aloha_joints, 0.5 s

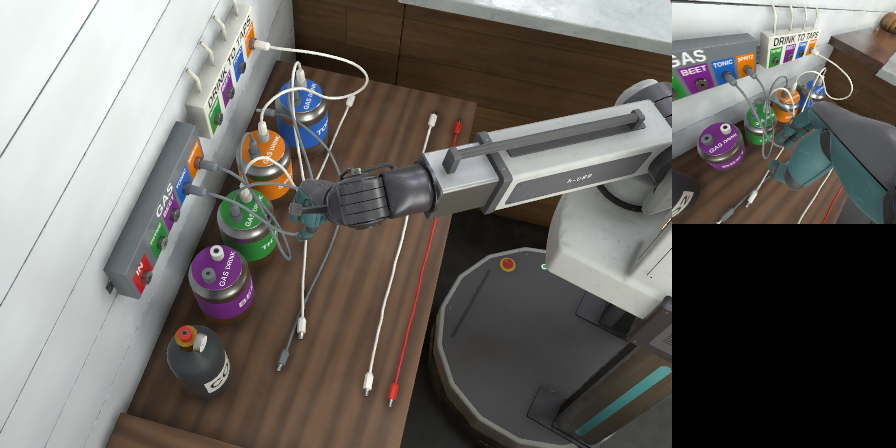R joints -51 98 78 -32 -85 108, 516 430 1096, 19 35 -92, 65 -74 -15, 27, tips 15 27 122, 23 68 123, 6 68 123, -9 32 79, -18 32 70. Torso joints 709. Base. Camera 150 905 2155, 26 -42 -87, -85 -53 0
[-0.897, 1.718, 0.078, -0.563, -1.482, 1.887, 0.29, 0.015, 0.027, 0.122, 0.023, 0.068, 0.123, 0.006, 0.068, 0.123, -0.009, 0.032, 0.079, -0.018, 0.032, 0.070, 0.709, 0.000, 0.000, 0.000]

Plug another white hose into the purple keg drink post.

[-1.084, 1.520, 0.008, -0.616, -1.198, 1.693, 0.29, 0.015, 0.027, 0.122, 0.023, 0.068, 0.123, 0.006, 0.069, 0.123, -0.009, 0.032, 0.078, -0.018, 0.032, 0.071, 0.709, 0.000, 0.000, 0.000]
